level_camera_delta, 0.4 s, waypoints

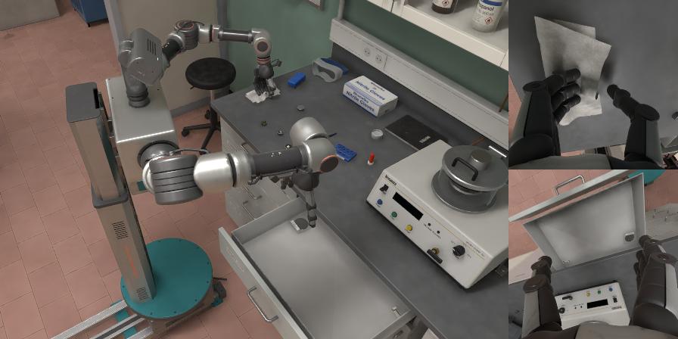R 135 898 786, 0 100 0, -32 0 95, 126, tips 0 -75 145, 23 74 147, 0 74 147, -23 74 147. L 62 1134 1648, 10 99 -14, 55 -17 -82, 42, tips 0 31 145, 23 -27 146, 0 -29 145, -23 -27 146. Base. Camera 2056, 0 70 71, 100 -1 0

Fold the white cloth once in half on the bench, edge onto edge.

R501500501500500500500 L503503496499500500511t500501500i500489501m500489500r500489500 B500500500
